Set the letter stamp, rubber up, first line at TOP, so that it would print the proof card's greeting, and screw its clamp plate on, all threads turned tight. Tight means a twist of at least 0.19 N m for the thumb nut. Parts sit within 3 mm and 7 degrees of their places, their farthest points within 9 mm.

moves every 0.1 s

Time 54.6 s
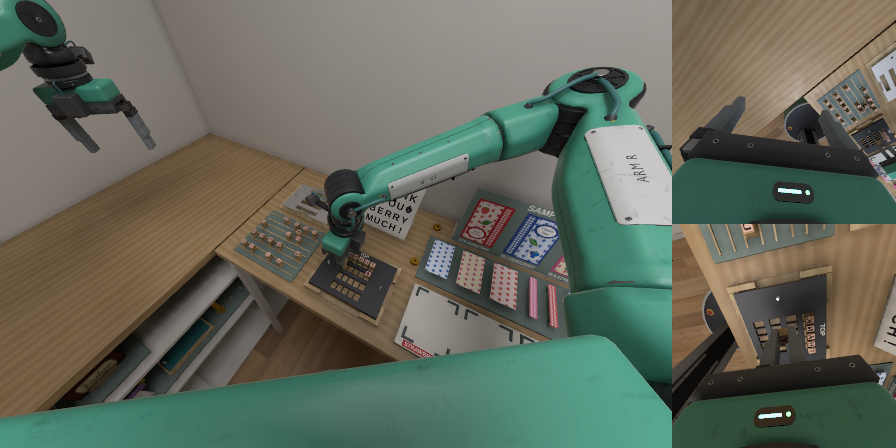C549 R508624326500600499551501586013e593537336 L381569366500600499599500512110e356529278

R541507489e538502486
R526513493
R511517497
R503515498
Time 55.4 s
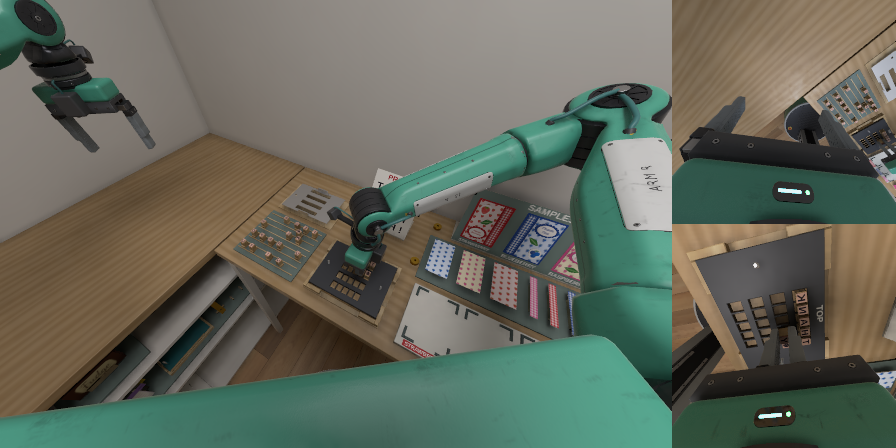C549 R517631324500600499551501586013e603540333 L381569366500600499599500512110e356529278

hold
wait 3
R501501499
R501503499500499500500
R500504499
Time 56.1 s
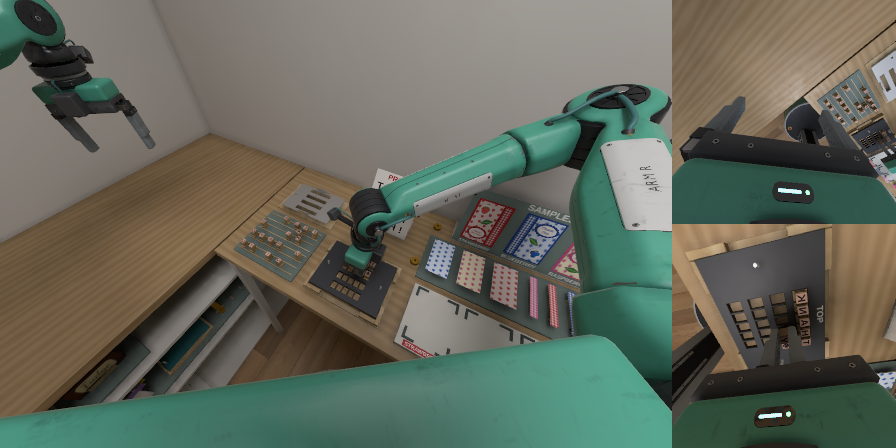C549 R518632324500600499550501586013e603541333 L381569366500600499599500512110e356529278

R500503499
R501504499
R501505499
R501505499
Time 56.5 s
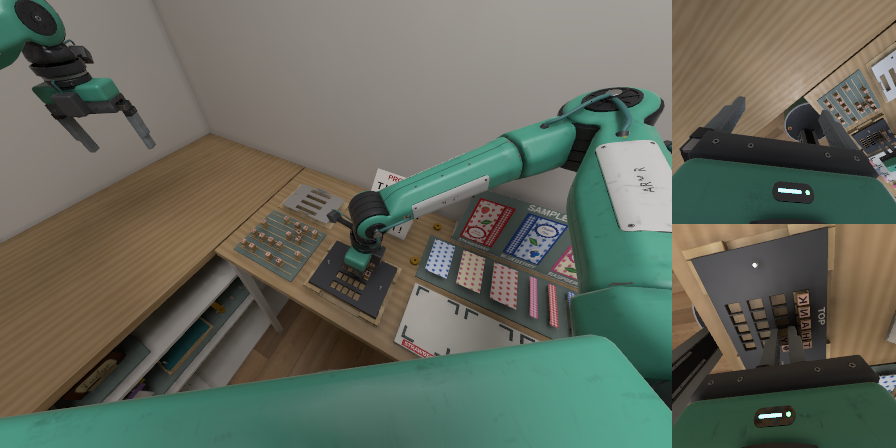C549 R517634324500600499550500587013e602542334 L381569366500600499599500512110e356529278

hold
hold
hold
R501499499500500500510
R501499499500500500508
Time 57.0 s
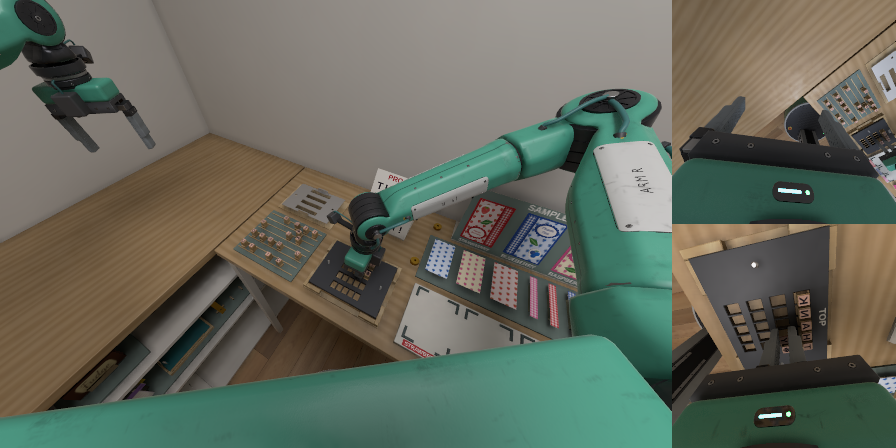C549 R517634324500600499550501587014e602542334 L381569366500600499599500512110e356529278

hold
hold
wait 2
R501493499500500500504
R499486500
